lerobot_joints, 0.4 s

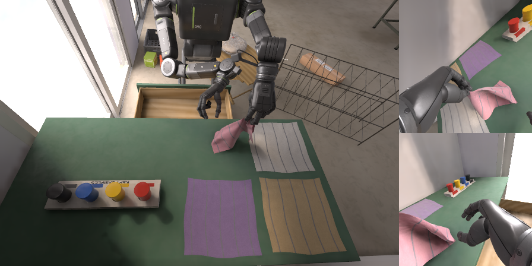R joints 57 -6 -58 83 -28 -109 128, 608 10 900, 75 9 -65, 25 -96 16, 36, tips 14 21 124, 23 72 126, 6 72 125, -10 40 66, -21 39 60. L joints 87 8 -34 55 32 -89 18, 709 126 1017, 0 -2 -100, -99 10 0, 0, tips 14 -47 123, 25 -51 125, 6 -57 122, -10 -43 56, -22 -42 51. Torso joints 219. Base. Camera 1115 -92 1529, -55 6 -83, 3 100 6
{"right_j1.pos": 57.2, "right_j2.pos": -6.5, "right_j3.pos": -57.8, "right_j4.pos": 82.6, "right_j5.pos": -28.1, "right_j6.pos": -108.6, "right_j7.pos": 128.1, "right_grip.pos": 38, "right_thumb_x.pos": 14.5, "right_thumb_y.pos": 21.2, "right_thumb_z.pos": 124.2, "right_index_x.pos": 23.3, "right_index_y.pos": 72.3, "right_index_z.pos": 125.6, "right_middle_x.pos": 6.1, "right_middle_y.pos": 72.5, "right_middle_z.pos": 125.3, "right_ring_x.pos": -9.7, "right_ring_y.pos": 40.2, "right_ring_z.pos": 65.8, "right_little_x.pos": -21.2, "right_little_y.pos": 39.0, "right_little_z.pos": 59.7, "left_j1.pos": 87.1, "left_j2.pos": 8.2, "left_j3.pos": -34.4, "left_j4.pos": 54.7, "left_j5.pos": 32.4, "left_j6.pos": -88.6, "left_j7.pos": 17.8, "left_grip.pos": 0, "left_thumb_x.pos": 13.9, "left_thumb_y.pos": -47.2, "left_thumb_z.pos": 123.3, "left_index_x.pos": 24.7, "left_index_y.pos": -50.6, "left_index_z.pos": 124.9, "left_middle_x.pos": 5.9, "left_middle_y.pos": -57.1, "left_middle_z.pos": 122.3, "left_ring_x.pos": -10.2, "left_ring_y.pos": -43.4, "left_ring_z.pos": 55.9, "left_little_x.pos": -22.1, "left_little_y.pos": -41.7, "left_little_z.pos": 50.7, "t1.pos": 219.0, "forward.pos": 0.0, "left.pos": 0.0, "turn_left.pos": 0.0}

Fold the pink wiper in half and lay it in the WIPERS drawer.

{"right_j1.pos": 61.1, "right_j2.pos": -14.7, "right_j3.pos": -62.5, "right_j4.pos": 66.7, "right_j5.pos": -27.3, "right_j6.pos": -112.2, "right_j7.pos": 149.4, "right_grip.pos": 38, "right_thumb_x.pos": 14.6, "right_thumb_y.pos": 21.0, "right_thumb_z.pos": 124.2, "right_index_x.pos": 23.3, "right_index_y.pos": 72.5, "right_index_z.pos": 125.6, "right_middle_x.pos": 6.0, "right_middle_y.pos": 72.6, "right_middle_z.pos": 125.4, "right_ring_x.pos": -9.8, "right_ring_y.pos": 39.7, "right_ring_z.pos": 65.9, "right_little_x.pos": -21.9, "right_little_y.pos": 39.0, "right_little_z.pos": 59.3, "left_j1.pos": 87.1, "left_j2.pos": 8.2, "left_j3.pos": -34.4, "left_j4.pos": 54.7, "left_j5.pos": 32.4, "left_j6.pos": -88.6, "left_j7.pos": 17.9, "left_grip.pos": 0, "left_thumb_x.pos": 20.9, "left_thumb_y.pos": -85.3, "left_thumb_z.pos": 98.5, "left_index_x.pos": 17.7, "left_index_y.pos": -30.8, "left_index_z.pos": 114.2, "left_middle_x.pos": 5.4, "left_middle_y.pos": -43.3, "left_middle_z.pos": 115.1, "left_ring_x.pos": -10.6, "left_ring_y.pos": -43.0, "left_ring_z.pos": 55.6, "left_little_x.pos": -21.6, "left_little_y.pos": -41.5, "left_little_z.pos": 50.9, "t1.pos": 219.1, "forward.pos": -0.1, "left.pos": 0.0, "turn_left.pos": 0.0}
